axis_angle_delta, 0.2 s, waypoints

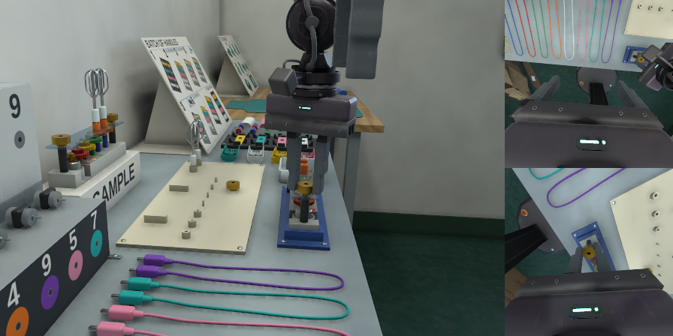R 389 -58 886, 0 0 -100, 94 -34 0, 24. L 366 131 1063, 0 0 -100, 0 -100 0, 110. Base. Camera 416 529 1082, 8 -95 -29, -100 -9 2

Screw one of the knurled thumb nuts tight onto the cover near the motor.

right position: 0.0 -0.1 -0.1; rotation: 0.00 0.00 -1.00 28.5; gripper: 2.0
left position: 0.0 0.0 0.0; rotation: 0.71 0.71 0.00 0.1
base: 0.0 0.0 0.0
